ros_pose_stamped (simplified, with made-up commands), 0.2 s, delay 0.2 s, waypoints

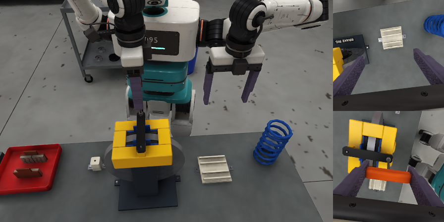R 418 8 1204, 0 0 -100, -97 -22 0, 83. L 367 263 1167, 0 0 -100, -20 98 0, 108. Base. Camera 883 148 1641, -68 -9 -73, -12 99 0
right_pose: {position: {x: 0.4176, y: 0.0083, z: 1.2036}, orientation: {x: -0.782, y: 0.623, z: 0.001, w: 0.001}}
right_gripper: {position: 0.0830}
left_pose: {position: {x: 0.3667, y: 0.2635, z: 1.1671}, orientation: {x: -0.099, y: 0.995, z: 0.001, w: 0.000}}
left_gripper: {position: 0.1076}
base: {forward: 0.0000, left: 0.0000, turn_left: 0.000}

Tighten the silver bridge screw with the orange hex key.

right_pose: {position: {x: 0.4174, y: 0.0084, z: 1.2086}, orientation: {x: -0.763, y: 0.646, z: 0.000, w: 0.001}}
right_gripper: {position: 0.0730}
left_pose: {position: {x: 0.3665, y: 0.2635, z: 1.1667}, orientation: {x: -0.102, y: 0.995, z: 0.000, w: 0.000}}
base: {forward: -0.0001, left: 0.0001, turn_left: 0.000}
